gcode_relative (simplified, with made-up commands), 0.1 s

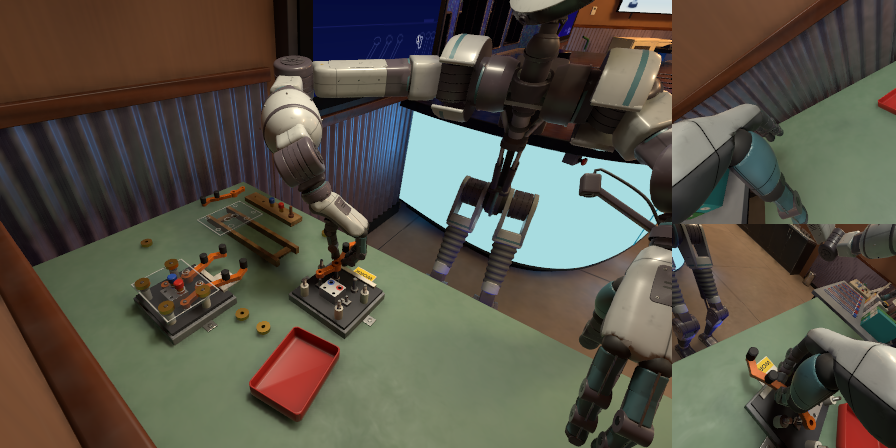R 622 -235 83, 1 -9 -100, -22 97 -9, 7, tips 22 43 154, 34 72 154, 9 70 154. L 811 219 241, 1 0 -100, -100 0 -1, 119, tips 21 14 152, 30 -130 154, 6 -130 154. Base. Camera 1167 80 600, -70 -43 -56, -55 84 4

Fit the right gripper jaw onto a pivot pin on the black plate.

T1 G91 G1 X0.2 Y-0.1 Z-2.7 A0.0 B0.0 C0.0 S0.0
